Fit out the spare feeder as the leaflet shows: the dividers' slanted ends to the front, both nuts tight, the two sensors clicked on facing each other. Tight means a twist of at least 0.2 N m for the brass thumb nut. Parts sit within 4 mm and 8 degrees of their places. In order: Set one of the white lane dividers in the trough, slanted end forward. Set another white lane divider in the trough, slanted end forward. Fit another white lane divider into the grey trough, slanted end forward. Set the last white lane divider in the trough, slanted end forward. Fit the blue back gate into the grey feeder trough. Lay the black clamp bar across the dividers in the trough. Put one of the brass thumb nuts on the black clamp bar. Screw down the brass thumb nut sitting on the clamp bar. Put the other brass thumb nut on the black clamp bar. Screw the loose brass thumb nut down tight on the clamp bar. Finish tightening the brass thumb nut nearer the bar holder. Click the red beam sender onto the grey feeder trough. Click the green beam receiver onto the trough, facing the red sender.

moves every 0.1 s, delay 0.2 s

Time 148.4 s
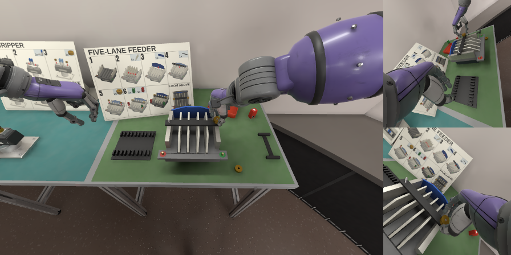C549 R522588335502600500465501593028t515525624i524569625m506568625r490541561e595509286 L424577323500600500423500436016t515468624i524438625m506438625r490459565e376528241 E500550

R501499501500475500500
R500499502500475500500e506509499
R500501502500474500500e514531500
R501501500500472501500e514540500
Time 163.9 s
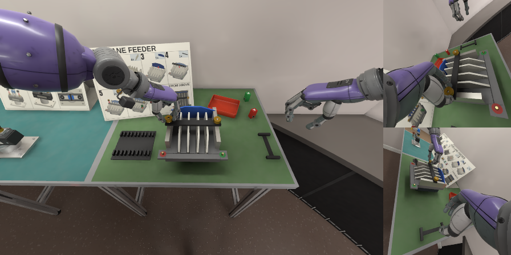C549 R578577322500600500424500565035t515521625i524572625m506572625r490540566e626526240 L481588335500600501412500453017t514470624i524438626m505438626r490457556e405510285 E500550

L499501499499544500500
L500501499500551500500e530520523
L500501499500555500500
L500501499500556501500e548508525
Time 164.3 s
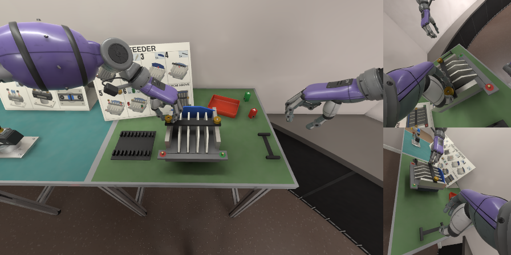C549 R578577322500600500424500565035t515521625i524572625m506572625r490540566e626526239 L481588335500600500400500507017t514470624i524438626m505438626r490457556e407524289 E500550

L500501499500557501500
L499501500500557501500e555501519
L499501500501557502500
L499501500501557502500
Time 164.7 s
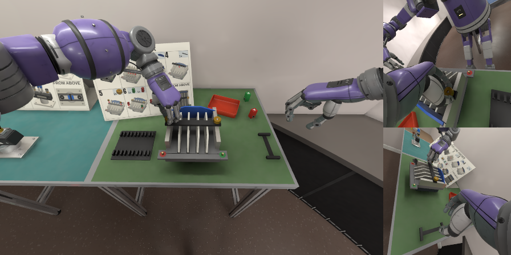C549 R578577322500600500424500565035t515521625i524572625m506572625r490540566e626526239 L481588335501600500430501571017t514471624i524438626m505439626r490457556e426529299 E500550

L499500500501546502500e534496506
L500500500501524502500
L499500500501507502500
Lt502485496m501505497
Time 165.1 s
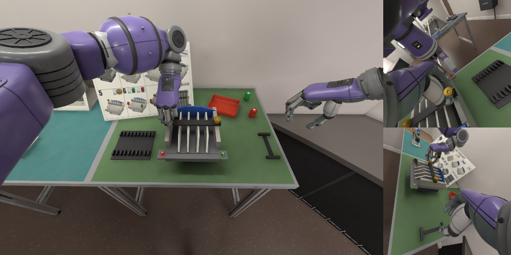C549 R578577321500600500424500565035t515521625i524572625m506572625r490540566e626526239 L481588335502600499512500599018t514472624i524439625m505440625r490457556e444528303 E500550

Lt502484496
Lt501491498i499505499m500503499
L499501501500499500500t500499500i500501500m499501500
L499500501500495500500t500501500i500499500m499500501
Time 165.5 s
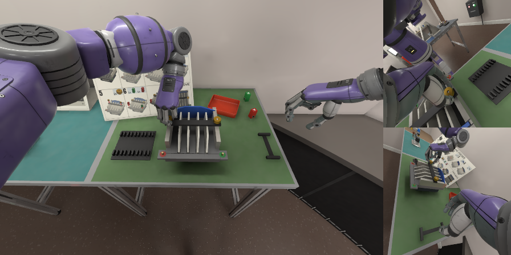C549 R578577322500600500424500565035t515521625i524572625m506572625r490540566e626526240 L481588335500600500519500598018t515472624i524439625m506439625r490457556e445528304 E500550

L499500500500488500500t500502500i500498500m500499500
L499499500501476500500t501502500i500498500m500498500
L500496501501460500500t501502500i500497500m500497500e472499496
L500495501500450500500t501503500i500495500m500493500r500501503e462496492
